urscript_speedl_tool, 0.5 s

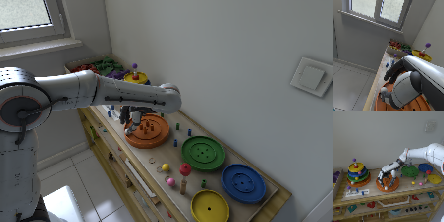R -160 581 650, -36 93 -2, -48 -17 86, 35, tips 22 39 176, 34 95 178, 9 95 178, -14 57 93, -30 56 84. Base. Camera 663, 1 61 79, 100 -2 0

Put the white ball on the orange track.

speedl(in_tool([-0.008, -0.005, 0.024, 0.00, -0.01, -0.01]), a=5)
rq_move(189)
set_thumb([0.000, 0.000, 0.000])
set_index([0.000, 0.000, 0.000])
set_middle([0.000, 0.000, 0.000])
set_ring([0.000, 0.000, 0.000])
set_little([0.000, 0.000, 0.000])
set_base([0.000, 0.000, 0.000])
